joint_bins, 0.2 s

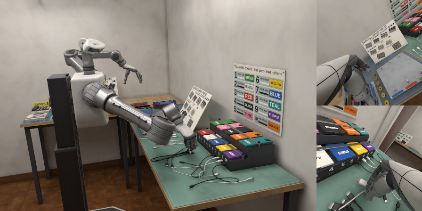R joints 48 57 -69 130 38 -113 149, 549 -274 50, 13 8 -99, 35 -94 -3, 0, tips 19 44 122, 19 60 123, 7 49 68, -11 46 60. L joints 77 139 -73 129 -70 52 -169, 356 449 333, 0 0 -100, -100 0 0, 104, tips 9 10 133, 25 -112 135, 6 -113 135, -11 -113 131. Torso joints 713. Base. Camera 87 -1536 633, 22 95 -24, 97 -24 -5

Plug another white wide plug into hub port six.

151 124 114 101 167 126 178 1 128 128 128 128 128 128 128 128 128 128 128 128 128 128 128 128 128 128 128 255 128 128 128 128 128 128 128 128 128 128 128 128 128 128 128 128
